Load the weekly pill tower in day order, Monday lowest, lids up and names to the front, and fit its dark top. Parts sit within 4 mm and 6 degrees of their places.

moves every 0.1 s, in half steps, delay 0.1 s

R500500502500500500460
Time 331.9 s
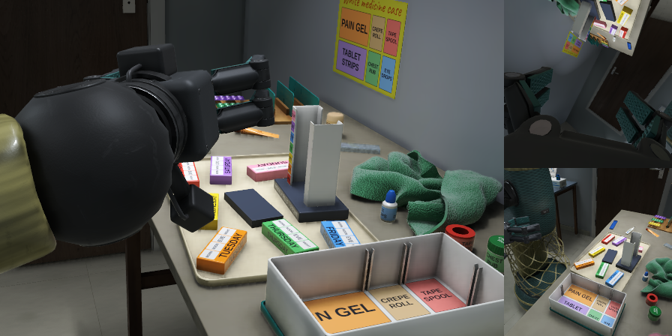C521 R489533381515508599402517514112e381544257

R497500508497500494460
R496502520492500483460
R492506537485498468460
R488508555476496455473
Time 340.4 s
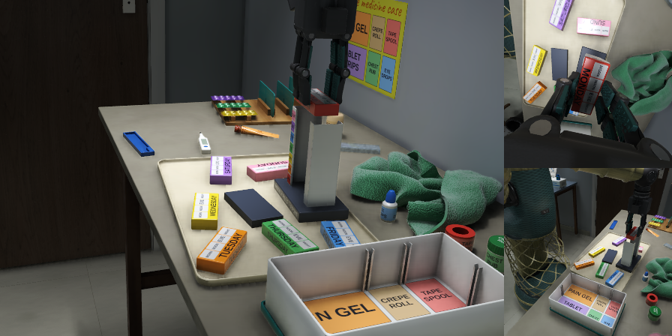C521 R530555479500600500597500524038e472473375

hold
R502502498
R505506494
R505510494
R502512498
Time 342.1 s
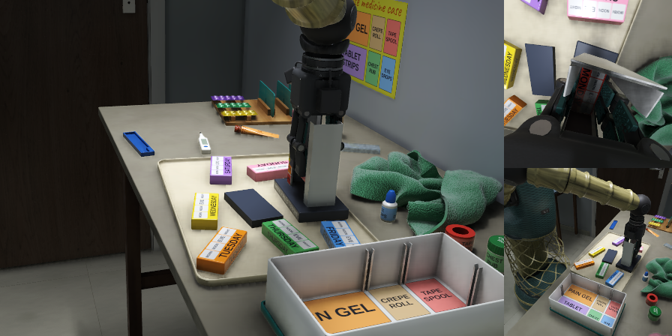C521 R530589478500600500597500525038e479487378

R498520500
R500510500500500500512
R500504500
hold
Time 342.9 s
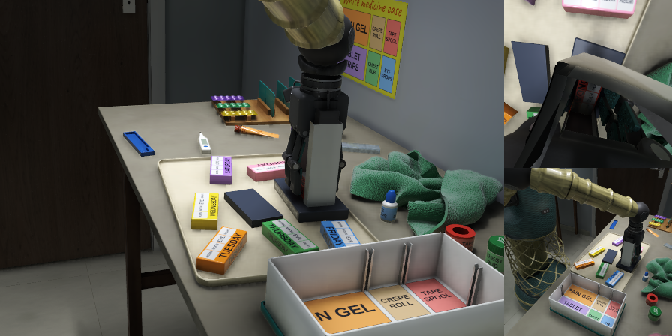C521 R530592478500600500597500525051e480488378

R500466502
R500444500
R498428500e485472490
R500414500e483468488
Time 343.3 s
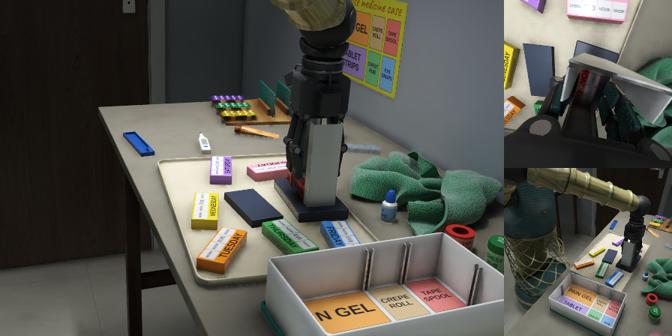C521 R530581479500600500597500525051e477483377

R500406500e481464490
R500402500e479462494
R496408500e479464494
R489428491500502500500
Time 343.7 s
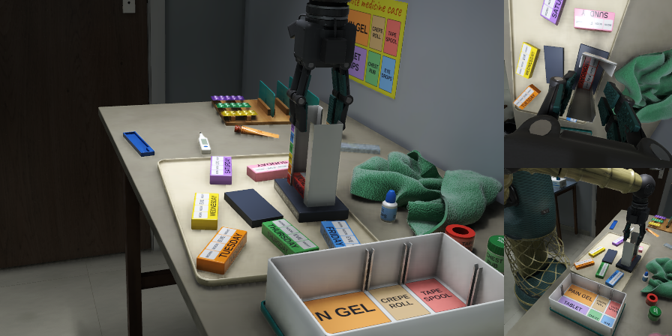C521 R530561478500600500597500524051e473475375

R482452478500506500500
R473474469500510502500
R468490463500512502505
R464504458500514500500
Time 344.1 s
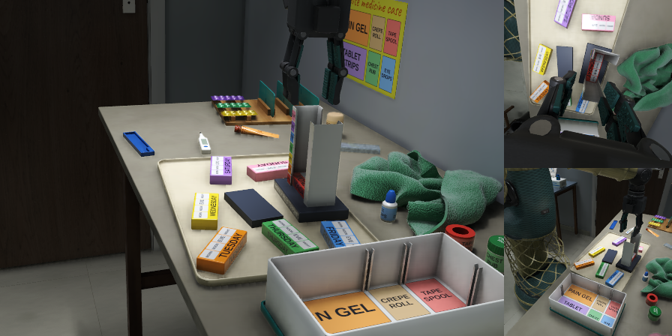C521 R525554472500600500598500518051e468469368

R460516454500516500500e483488450
R459526450500516502500e483494448
R459534448500516502500e483494450
R457542447498518500500e483494454
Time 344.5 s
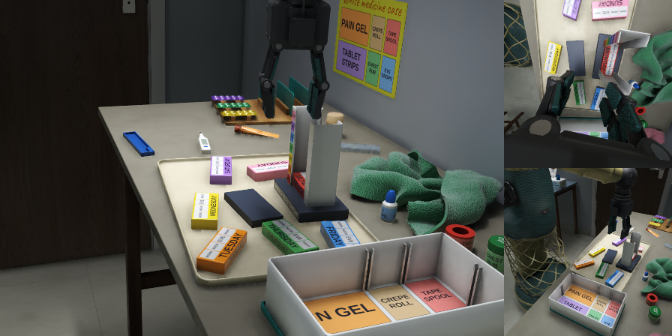C521 R516560461500600501600500506056e464467357

R459544450498518500500e484498456
R461552448500518502500
R463556448500518502500
R465556448500518500500
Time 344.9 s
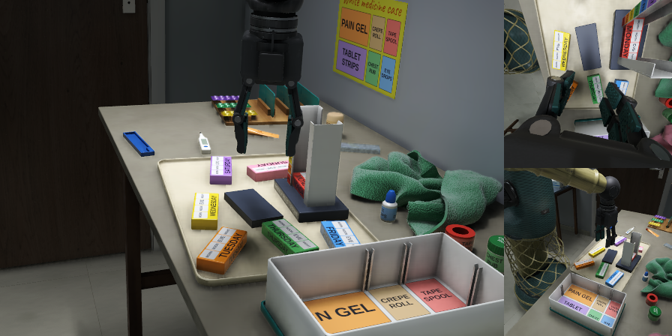C521 R508571450500600500600500492056e461466348

R465556450500518500500
R467556452500518500500e493508467
R468554455500516502500e497512470
R472550459500514502500e496510476
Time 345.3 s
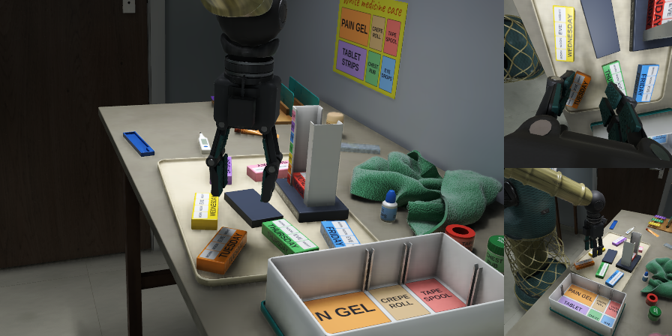C521 R501583439500600501598500479056e459468340

R474546463498514500500e496506481
R477538470498512500500
R484528476500508500500
R491516487500504500500
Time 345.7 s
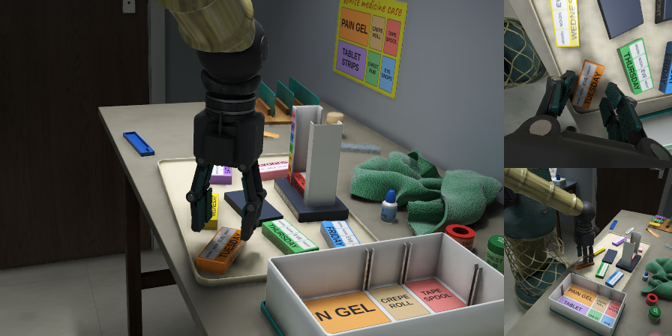C521 R496591432500600500596500471056e458469337

hold
hold
hold
R502508500
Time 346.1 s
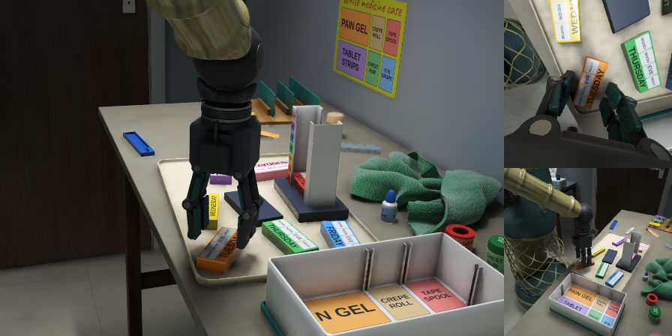C521 R496592431500600500595500470056e458469337

R502516500
R500520502
R500516502
R500512500
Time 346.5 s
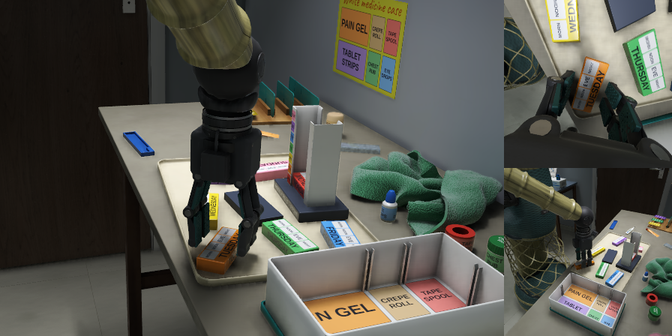C521 R496596432500600500596500470056e459470338

R500508500500502500481
hold
R500502500
hold
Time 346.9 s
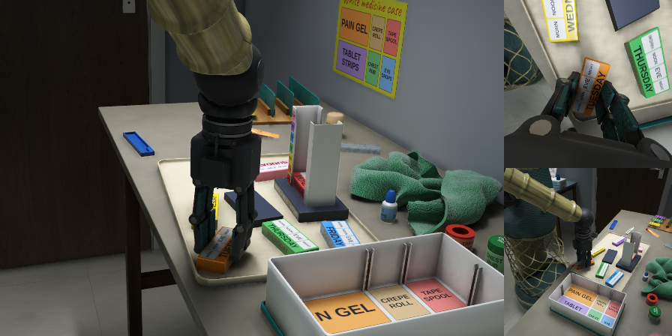C521 R496597432500600500595500470039e460470339

R500498502500502500500
R505484511500516500497e497492508
R512466521500532500500e494480519
R519450532500548500500e489466533
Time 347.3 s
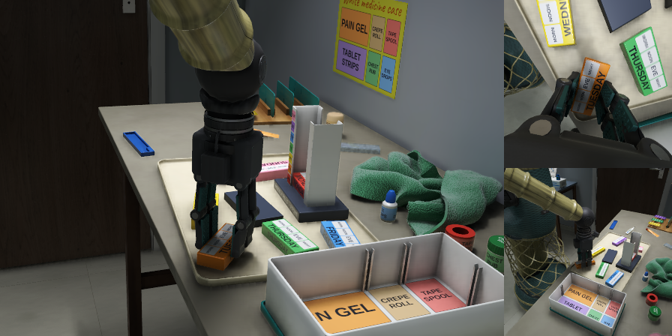C521 R498592434500600500589500454039e459468340

R524440539500560500500e486458543
R528434543500568500500e483454549
R530430545500572500500e480450554
R531428549498578500500e480450562
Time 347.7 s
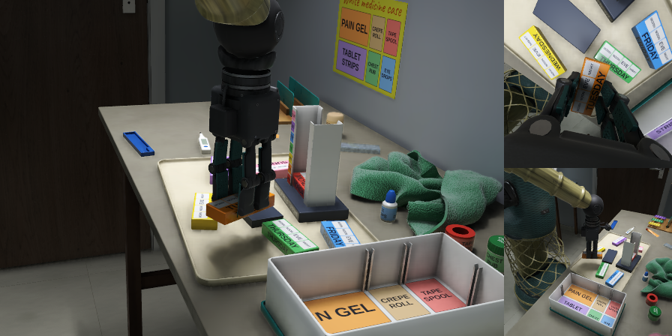C521 R504578444500600500554500416038e456458351

R533428550498582500500e477450566
R535432550500584500500e475452570
R535436550500584500500e474456574
R535442550500584498500e476462576
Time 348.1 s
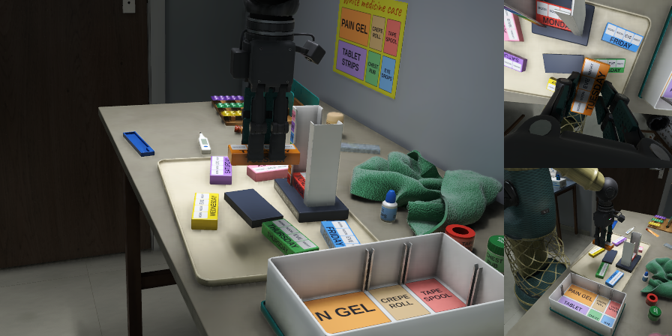C521 R510565453500600499502499400038e451448366

R537448552500584498500e478466580
R539458550500582500500e483474585
R541468552500580500500e485482587
R541480552500578500500e491492588
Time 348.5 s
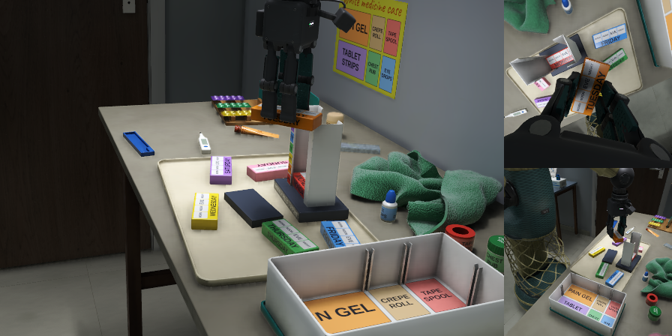C521 R519556464500600499443499418038e447443384

R541488552500576498500e495500586
R539496548500568498500
R538502544500562498500
R530504537500552500500
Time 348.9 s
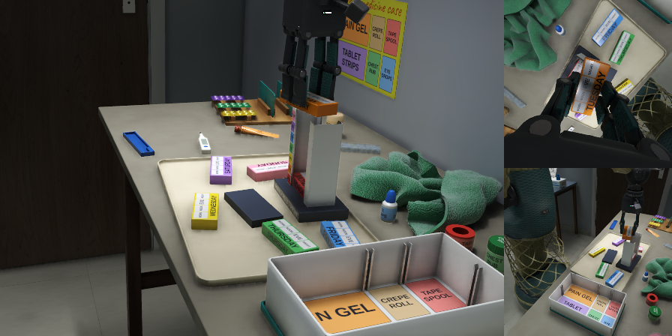C521 R527554475500600499409500458038e446444402

R523504528500540500500
R513502515500522498500
R504502504
hold
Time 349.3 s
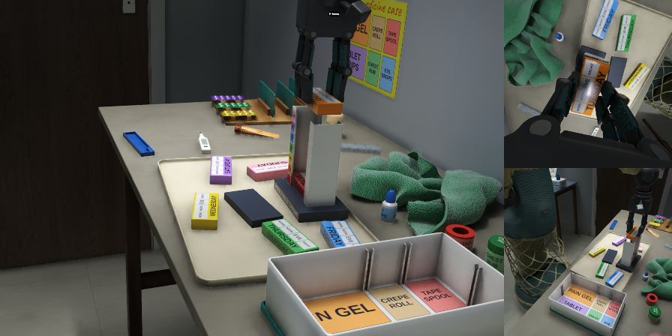C521 R530555479500600499403500476038e446445410

hold
R498508500
R496516502
R498522502
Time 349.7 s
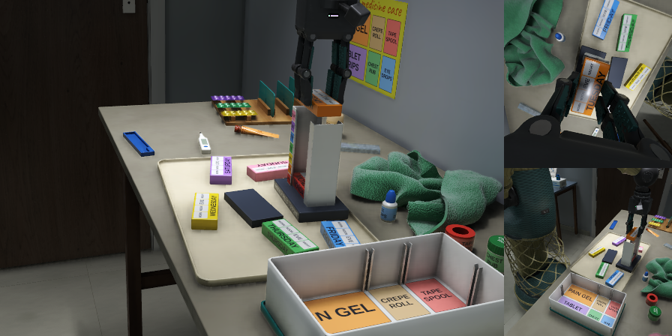C521 R530557479501600500403500475038e447445410

R500522502e512510497
R500522500e513510495
R500526498
R498540500
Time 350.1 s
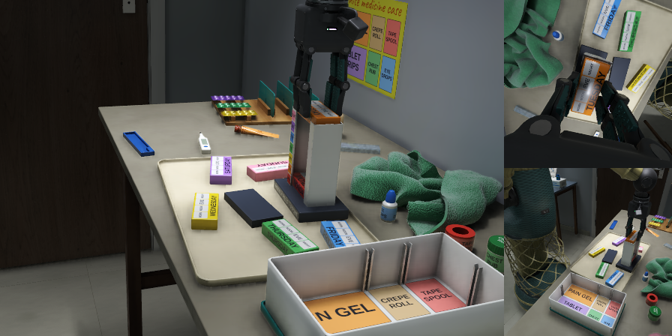C521 R530563479501600500403500475038e449447410

R500556502
R500566500
R500568500
R500564500e523528508
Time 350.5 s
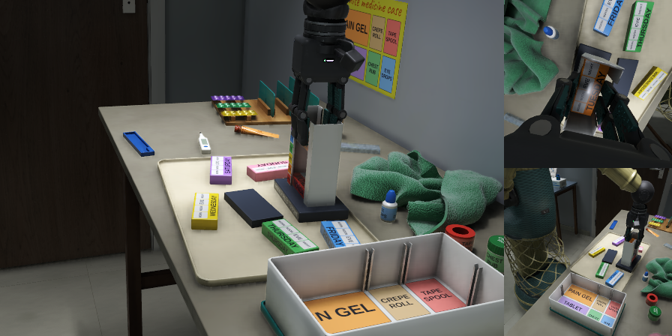C521 R530576479500600500403500475038e453452413

R498562500
R500548500
R500530500
R500516502
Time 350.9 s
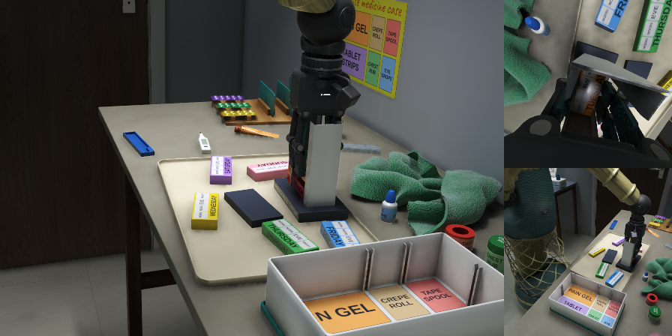C521 R530587479500600500403500475038e456457415

R500510500500500500512
hold
hold
hold
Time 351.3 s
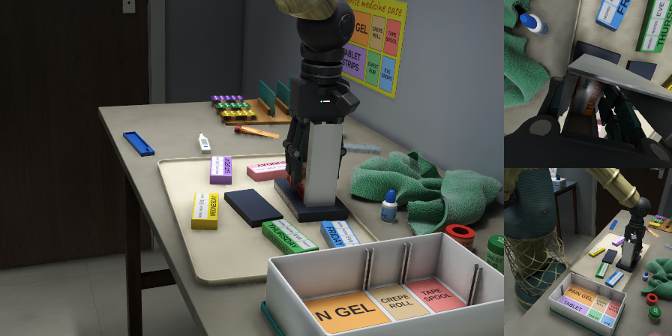C521 R530588479500600500403500475051e457458415

hold
hold
R498488500
R498472500
R500450500
